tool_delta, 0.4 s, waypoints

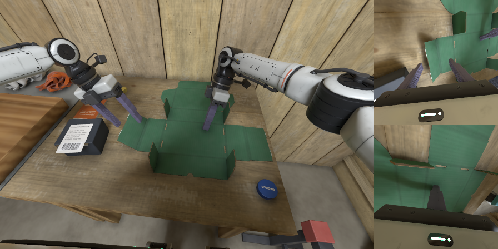R 77 465 388, -23 93 -28, -5 -30 -95, 0. L -215 412 370, 36 93 -4, 93 -36 -11, 88. Base. Camera 482, 0 76 65, 100 0 0

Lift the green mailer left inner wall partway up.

R501497514500499499500 L501537542477500500500 B500500500
